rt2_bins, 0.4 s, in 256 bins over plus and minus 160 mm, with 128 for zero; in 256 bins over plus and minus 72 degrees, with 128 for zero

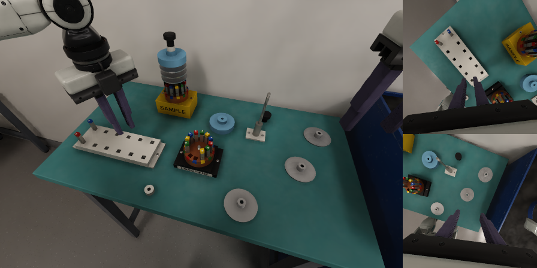R 404 -269 228, 0 0 -100, 0 -100 0, 60. L 456 225 126, 0 -1 -100, 75 -66 1, 21. Base. Head 5 49. Camera 148 6 463, 66 5 -75, 8 -100 0

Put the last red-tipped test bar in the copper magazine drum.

0 128 128 128 128 128 128 135 138 216 123 128 128 165 208 128 128 128 128 128
